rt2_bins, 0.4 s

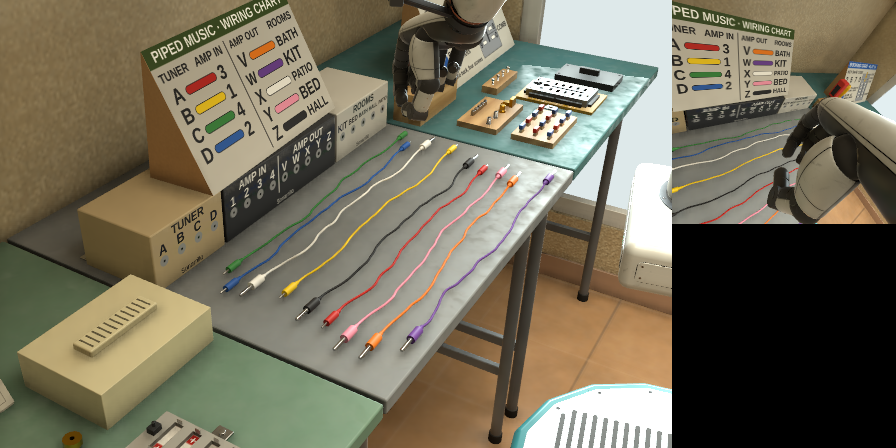R 535 146 278, 16 9 -98, 50 -86 0, 7, tips 25 46 155, 25 87 156, 9 62 106, -14 57 94, -30 55 84. Base. Camera 222 1290 800, 30 -80 -52, -94 -35 0

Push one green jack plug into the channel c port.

0 128 129 128 128 128 128 242 128 128 128 128 128 128 128 128 128 128 128 128 128 128 128 195 184 102
